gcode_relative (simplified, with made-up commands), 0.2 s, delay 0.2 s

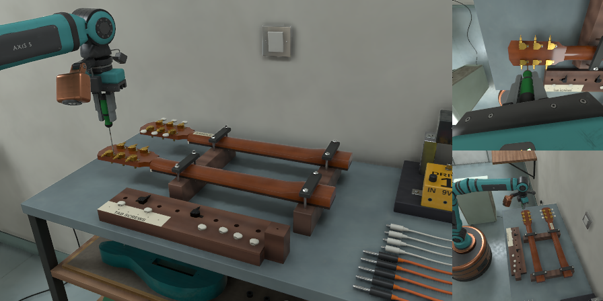R 727 -154 197, -1 1 -100, 18 -98 -1, 20. Base. Camera -72 -845 555, 83 37 -42, 39 -92 -4

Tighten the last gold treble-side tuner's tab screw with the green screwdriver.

G91 G1 X-0.1 Y-0.1 Z0.6 A0.1 B0.0 C22.8 S0.4
